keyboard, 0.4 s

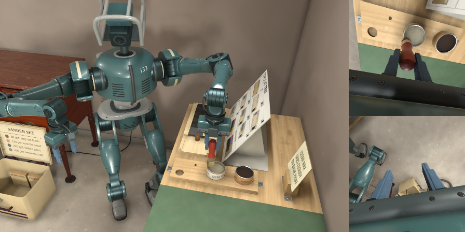R -404 732 815, -1 100 0, -52 0 -86, 60. L 144 678 802, 1 100 0, 97 -1 -22, 29. Base. Camera 845, 0 56 83, 100 -1 0

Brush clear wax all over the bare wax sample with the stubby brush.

L> d93 f1 s9 k1 l1 x29
